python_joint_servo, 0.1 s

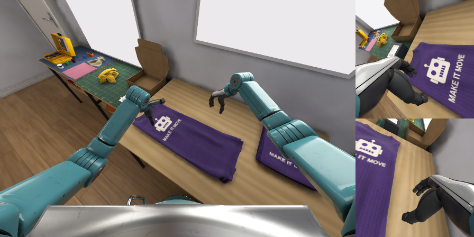R joints 56 21 -36 59 46 -74 -8, 601 -226 143, -24 -6 -97, 88 41 -24, 65, tips 15 7 124, 21 87 125, 4 87 125. L joints 38 12 -32 92 10 -98 57, 519 148 142, -19 -15 -97, -88 -42 24, 65, tips 15 -7 124, 22 -87 126, 4 -87 125. Torso joints 367. Base. Head 0 52. Camera 124 0 656, 62 0 -79, 0 -100 0
right.servo_j([0.979, 0.368, -0.631, 1.023, 0.806, -1.300, -0.139])
right.gripper.move(0.065)
right.move_thumb(0.015, 0.007, 0.124)
right.move_index(0.021, 0.087, 0.125)
right.move_middle(0.004, 0.087, 0.125)
left.servo_j([0.662, 0.212, -0.565, 1.600, 0.168, -1.718, 0.987])
left.gripper.move(0.065)
left.move_thumb(0.015, -0.007, 0.124)
left.move_index(0.022, -0.087, 0.126)
left.move_middle(0.004, -0.087, 0.125)
torso.move(0.367)
base.move(0.000, 0.000, 0.000)
head.move(0.000, 0.908)

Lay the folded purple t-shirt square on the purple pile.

right.servo_j([0.948, 0.352, -0.631, 1.056, 0.840, -1.263, -0.207])
right.gripper.move(0.072)
right.move_thumb(0.015, 0.004, 0.124)
right.move_index(0.021, 0.090, 0.125)
right.move_middle(0.004, 0.090, 0.125)
left.servo_j([0.653, 0.209, -0.701, 1.659, 0.120, -1.757, 1.216])
left.gripper.move(0.072)
left.move_thumb(0.015, -0.004, 0.124)
left.move_index(0.022, -0.090, 0.126)
left.move_middle(0.004, -0.090, 0.125)
